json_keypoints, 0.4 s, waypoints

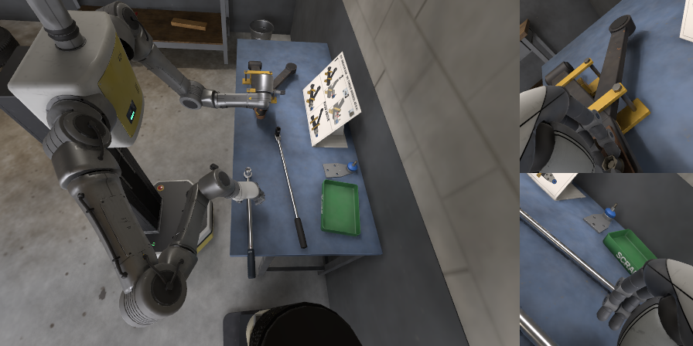R 486 -228 145, 0 0 -100, 99 17 0, 43, tips 14 21 134, 25 81 135, 7 80 136, -11 81 131. L 614 337 95, 1 -1 -100, -13 -99 1, 8, tips 17 -39 133, 25 -66 134, 6 -62 134, -11 -46 60. Base. Camera 442 -614 1025, 10 49 -87, 99 -8 7
{"right": {"points": [485.9, -228.6, 264.8, 455.0, -233.4, 144.8, 517.1, -222.7, 144.9], "thumb": [13.7, 21.0, 134.1], "index": [25.1, 80.5, 135.0], "middle": [6.5, 80.1, 135.5], "ring": [-11.3, 81.1, 130.9]}, "left": {"points": [613.5, 338.8, 215.2, 612.4, 323.1, 95.4, 616.0, 351.1, 95.0], "thumb": [16.8, -39.4, 133.3], "index": [25.4, -65.8, 134.2], "middle": [6.3, -61.9, 133.5], "ring": [-10.9, -46.2, 60.2]}, "base": [0.0, 0.0, 0.000]}

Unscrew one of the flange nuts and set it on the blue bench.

{"right": {"points": [486.4, -228.7, 264.5, 455.4, -233.6, 144.5, 517.7, -222.9, 144.6], "thumb": [13.5, 20.1, 134.5], "middle": [6.6, 80.0, 135.5], "ring": [-11.3, 81.0, 131.0]}, "left": {"points": [617.2, 336.9, 216.2, 622.6, 329.0, 96.1, 611.2, 345.4, 96.2], "thumb": [17.5, -60.0, 124.7], "index": [24.3, -59.7, 131.8], "middle": [6.3, -56.3, 130.6], "ring": [-10.8, -45.5, 60.2]}, "base": [0.1, 0.0, 0.000]}
